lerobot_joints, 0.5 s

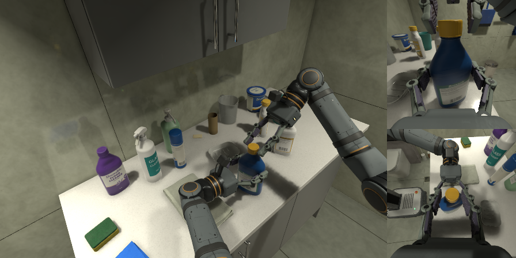R joints 54 25 68 74 -114 -65, 608 -231 195, 8 77 -63, 99 -11 -1, 46. L joints 66 -21 9 80 -72 77, 610 -230 107, -7 -99 -9, -100 7 0, 81. Torso joints 581. Camera 306 169 631, 68 -43 -60, -58 -81 -8
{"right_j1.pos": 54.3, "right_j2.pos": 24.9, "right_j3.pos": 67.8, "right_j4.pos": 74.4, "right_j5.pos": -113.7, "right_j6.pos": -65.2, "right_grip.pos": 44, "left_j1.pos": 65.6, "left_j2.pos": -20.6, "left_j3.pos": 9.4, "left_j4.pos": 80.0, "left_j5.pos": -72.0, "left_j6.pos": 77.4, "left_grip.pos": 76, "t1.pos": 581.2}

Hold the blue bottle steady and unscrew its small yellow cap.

{"right_j1.pos": 52.4, "right_j2.pos": 25.4, "right_j3.pos": 71.1, "right_j4.pos": 74.2, "right_j5.pos": -111.8, "right_j6.pos": -62.7, "right_grip.pos": 46, "left_j1.pos": 65.6, "left_j2.pos": -20.7, "left_j3.pos": 9.4, "left_j4.pos": 79.9, "left_j5.pos": -72.0, "left_j6.pos": 77.5, "left_grip.pos": 68, "t1.pos": 581.2}
